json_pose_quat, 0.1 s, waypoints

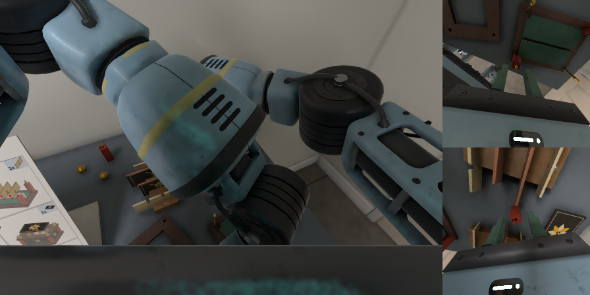R 481 97 63, -1 0 -100, 58 81 0, 47. L 199 -54 108, 0 0 -100, 62 -78 0, 34. Base. Head 0 50. Camera 94 0 541, 64 0 -77, 0 -100 0
{"right": {"position": [0.481, 0.097, 0.063], "rotation": [0.003, -0.306, -0.952, 0.001], "gripper": 0.047}, "left": {"position": [0.199, -0.054, 0.108], "rotation": [0.000, 0.945, 0.328, 0.002], "gripper": 0.034}, "base": [0.000, 0.000, 0.000], "head": [0.000, 0.871]}

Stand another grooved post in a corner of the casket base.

{"right": {"position": [0.481, 0.097, 0.051], "rotation": [0.002, -0.306, -0.952, 0.001], "gripper": 0.007}, "left": {"position": [0.199, -0.054, 0.107], "rotation": [0.001, 0.944, 0.331, 0.003]}, "head": [0.002, 0.870]}
